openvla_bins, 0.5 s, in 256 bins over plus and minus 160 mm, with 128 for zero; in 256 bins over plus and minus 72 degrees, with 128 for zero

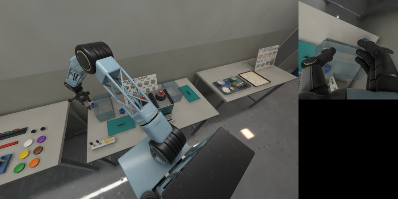R -593 47 977, -10 59 80, -62 -67 42, 61, tips 0 -50 176, 30 35 178, 0 34 178, -30 35 178. Base. Camera 993, 0 -63 -78

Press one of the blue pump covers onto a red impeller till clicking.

87 95 213 135 132 122 70 128 136 127 128 126 128 128 126 128 128 126 128 128 128 128
